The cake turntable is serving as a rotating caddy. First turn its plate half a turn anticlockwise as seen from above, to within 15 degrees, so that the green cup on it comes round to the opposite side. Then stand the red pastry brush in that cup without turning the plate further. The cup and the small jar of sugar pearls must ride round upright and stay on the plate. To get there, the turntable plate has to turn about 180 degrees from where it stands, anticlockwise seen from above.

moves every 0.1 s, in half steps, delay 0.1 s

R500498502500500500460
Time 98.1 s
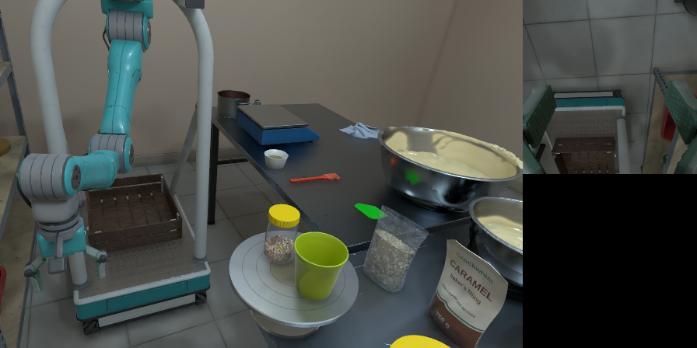C527 R420630379500600500410500457096

R504496503496500499460
R509492506488500498460
R526482512484498497500
R547472520482496497500
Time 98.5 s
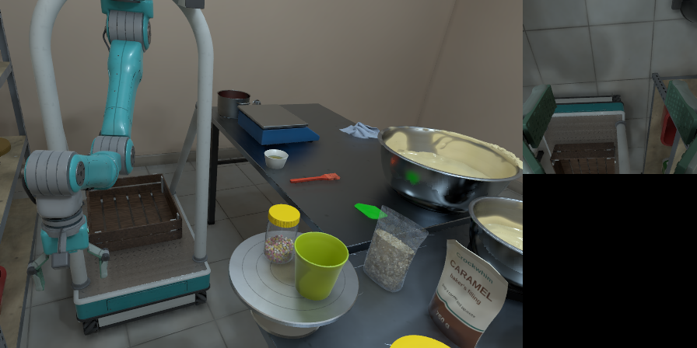C527 R423628381501600493410498457093

R567462527480494497460
R580454533479494495460
R587450538481492495460
R589450539483492495461
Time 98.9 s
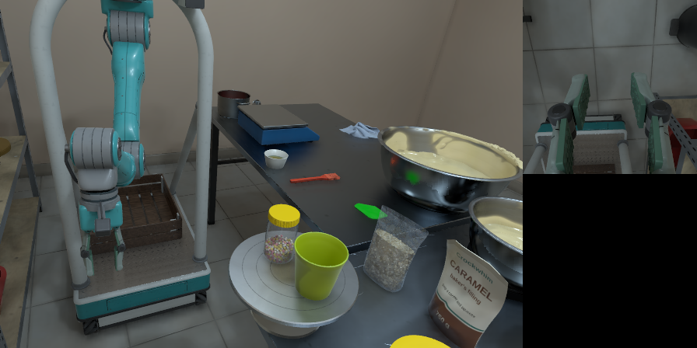C527 R440619387505597478412494453027

R587450538485492494500
R587448536487492492500
R589450537487492492500
R589450539487492492500
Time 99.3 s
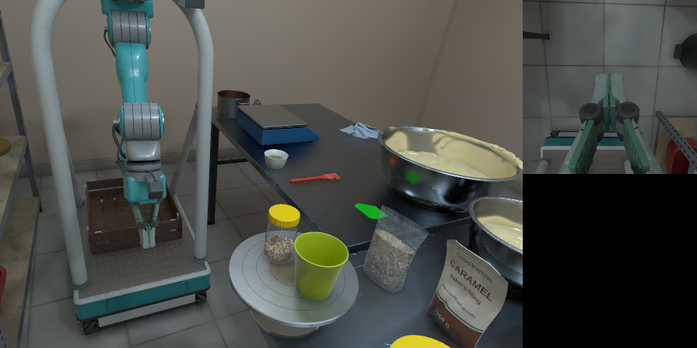C527 R460608395511594467414493449000

R589450539489492492500
R589448539491492492500
R589448539493490493500
R587450538493492493500
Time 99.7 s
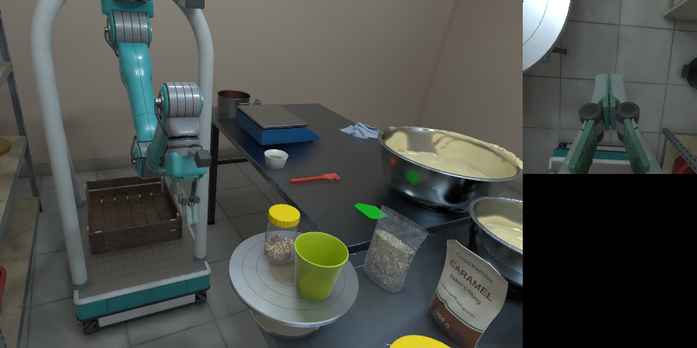C527 R477599402517591462417493445000

R589452537495492493500
R591454537497492493500
R594462535499492496500
R596470534502492498500
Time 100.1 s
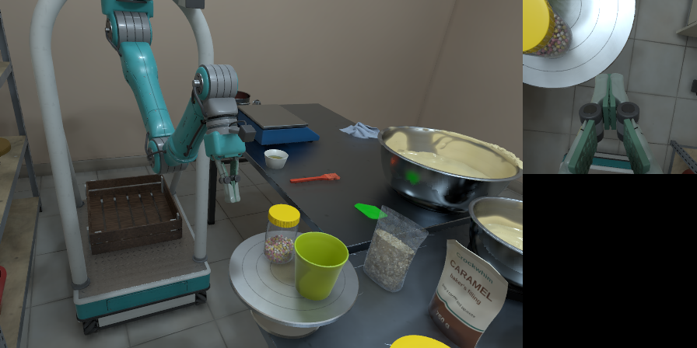C527 R500588411524589460420494440000

R600478530506492499500
R601484526506492499500
R602494522506492501500
R602504520506494501500
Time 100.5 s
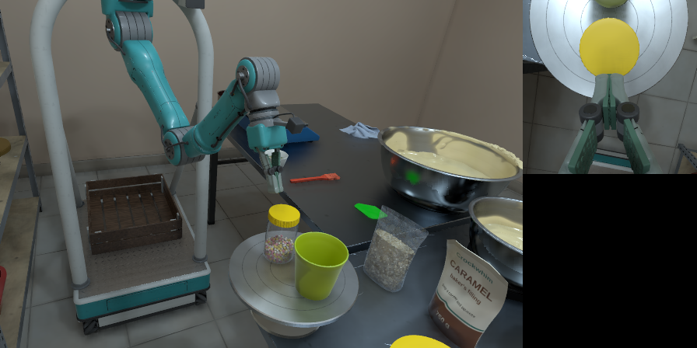C527 R522586416525591466424497435000

R601518516506496501500
R596534509506496501500
R585552499506498501500
R572568491504502501500
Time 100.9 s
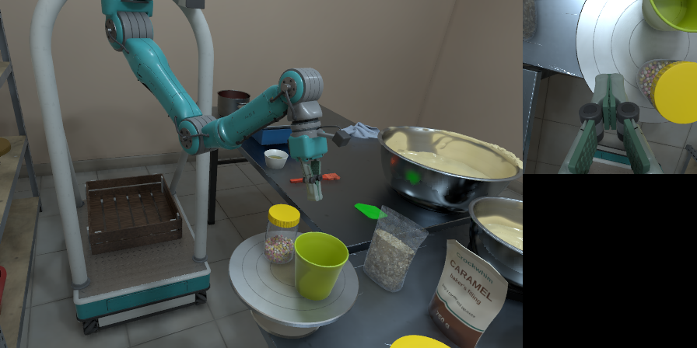C527 R541591418524592471426498433000

R555574486504504501500
R539568486504504501500
R524556488502504500500
R514540490
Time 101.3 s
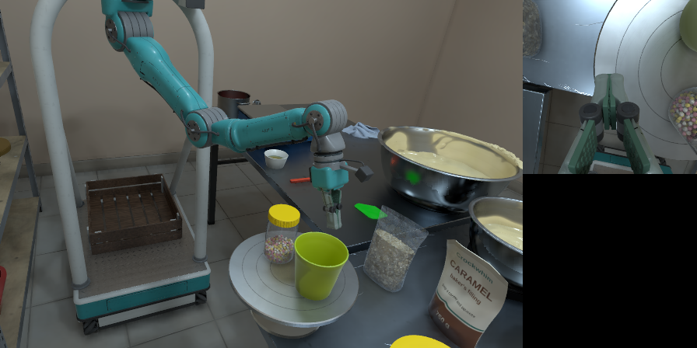C527 R553607415522594474424499435000

R505522493500502498500
R500506498
R498498500
R498498502500500500500
hold
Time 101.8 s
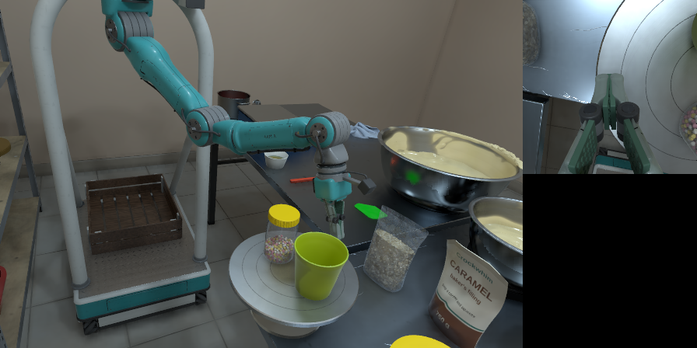C527 R555611414522594474423500436000

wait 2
R496496501
R496494501
R496494501
hold
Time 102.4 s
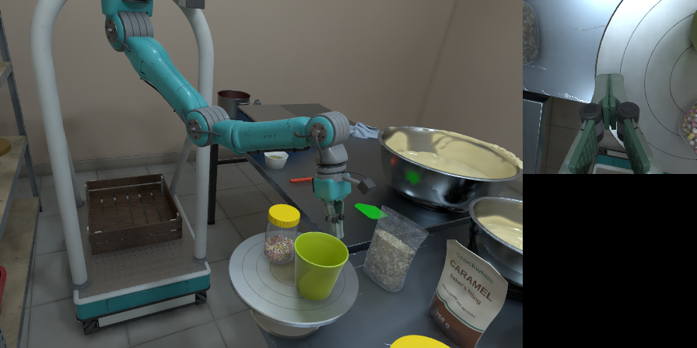C527 R555611414522594474423500436000

hold
R498498502
R498508502
R498520502
R500526500
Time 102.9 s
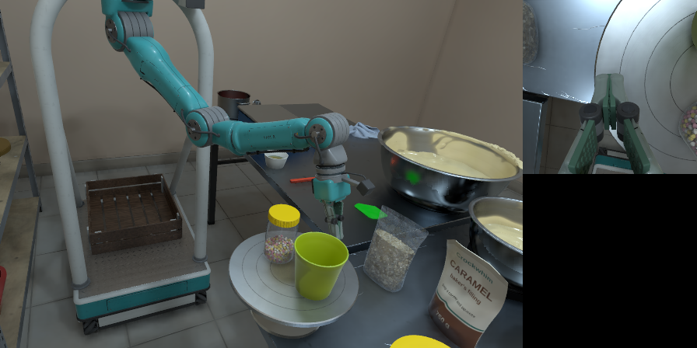C527 R555614414522594474423500436000

R500526500
R498524502
R498522502
R498518502
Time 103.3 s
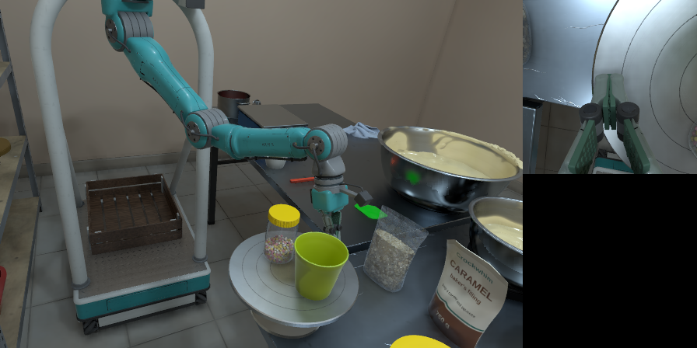C527 R555620414522594474423500436000

R498514502
R498508502
hold
hold
R495506505
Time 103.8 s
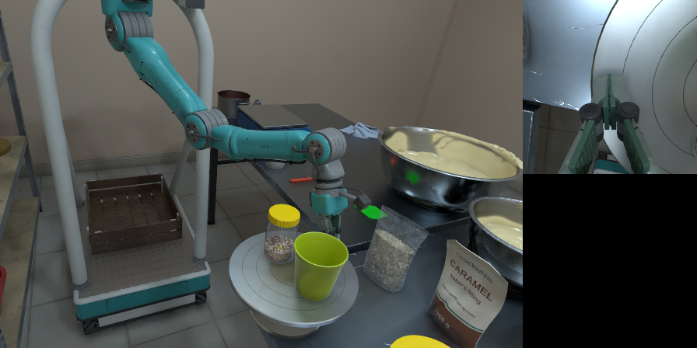C527 R555621414522594473423500436000

R492504509
R486504514
R478504521
R472504526
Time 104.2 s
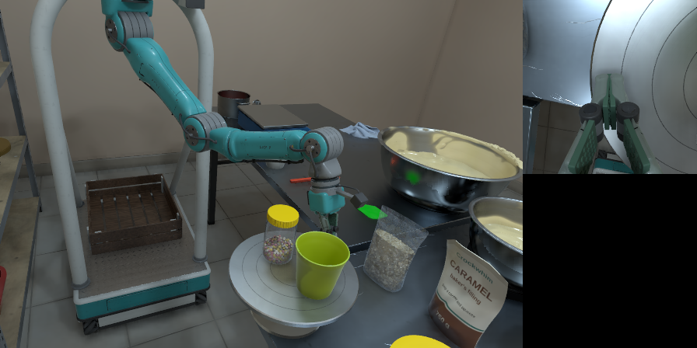C527 R552621417522594473423500436000

R463504529
R453504529
R443504529
R433504524
